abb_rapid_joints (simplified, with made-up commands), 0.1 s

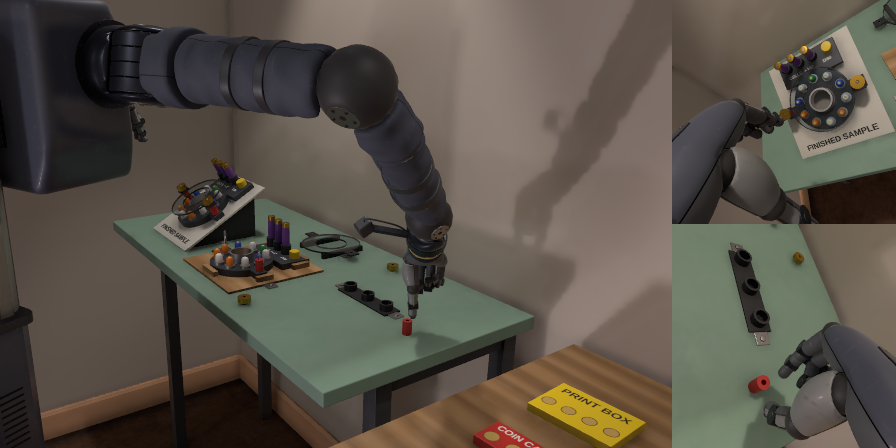R joints 79 92 -122 95 131 -18 -60, 388 -501 62, 0 0 -100, 91 42 0, 16, tips 15 25 124, 15 69 126, 6 44 74, -10 40 66, -21 39 60. L joints 40 81 -39 129 63 -65 38, 461 314 274, 1 0 -100, -99 17 -1, 96, tips 15 12 123, 21 -106 124, 4 -106 125, -13 -107 122, -28 -104 102. Torso joints 779. Base. Camera -576 -920 526, 82 49 -29, 52 -86 1
T_ROB_R: MoveAbsJ [79.2,92.4,-121.7,95.2,130.6,-17.5,-60.0], v10, fine, tool0;
T_ROB_R: g_MoveTo 15.9;
T_ROB_R: Set_thumb [15.2,25.3,124.3];
T_ROB_R: Set_index [14.8,69.0,125.8];
T_ROB_R: Set_middle [6.4,43.5,73.8];
T_ROB_R: Set_ring [-9.9,40.1,66.1];
T_ROB_R: Set_little [-21.1,39.4,59.5];
T_ROB_L: MoveAbsJ [40.2,80.7,-38.9,128.6,63.3,-65.2,38.4], v10, fine, tool0;
T_ROB_L: g_MoveTo 96.0;
T_ROB_L: Set_thumb [15.1,12.0,123.1];
T_ROB_L: Set_index [21.1,-105.7,124.2];
T_ROB_L: Set_middle [4.0,-106.2,125.3];
T_ROB_L: Set_ring [-12.5,-106.9,121.5];
T_ROB_L: Set_little [-28.1,-104.4,102.2];
Set_torso [778.5];
Set_base [0.0,0.0,0.0];

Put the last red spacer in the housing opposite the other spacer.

T_ROB_R: MoveAbsJ [79.1,92.2,-121.8,95.1,130.8,-17.5,-60.3], v10, fine, tool0;
T_ROB_R: g_MoveTo 15.6;
T_ROB_R: Set_thumb [15.1,25.5,124.3];
T_ROB_R: Set_index [14.6,68.5,125.7];
T_ROB_R: Set_middle [6.1,44.0,73.2];
T_ROB_R: Set_little [-20.8,39.4,59.7];
T_ROB_L: MoveAbsJ [40.2,80.7,-38.9,128.6,63.2,-65.3,38.4], v10, fine, tool0;
